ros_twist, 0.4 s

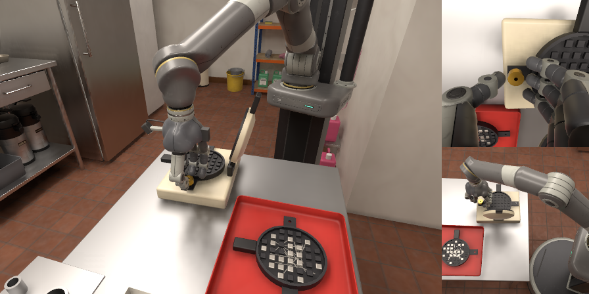R 716 -26 86, -4 -2 -100, -93 -37 5, 33, tips 0 -28 176, 30 25 177, 0 28 178, -30 25 177. Base. Camera 1097 369 497, -69 -51 -51, -60 80 0

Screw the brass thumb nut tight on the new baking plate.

twist: {linear: {x: -0.004, y: -0.002, z: 0.014}, angular: {x: 0.00, y: 0.00, z: 1.83}}
gripper: {position: 0.033}
thumb: {thumb_x: 0.000, thumb_y: 0.000, thumb_z: 0.000}
index: {index_x: 0.000, index_y: 0.000, index_z: 0.000}
middle: {middle_x: 0.000, middle_y: 0.000, middle_z: 0.000}
ring: {ring_x: 0.000, ring_y: 0.000, ring_z: 0.000}
cmd_vel: {linear: {x: 0.000, y: 0.000}, angular: {z: 0.000}}
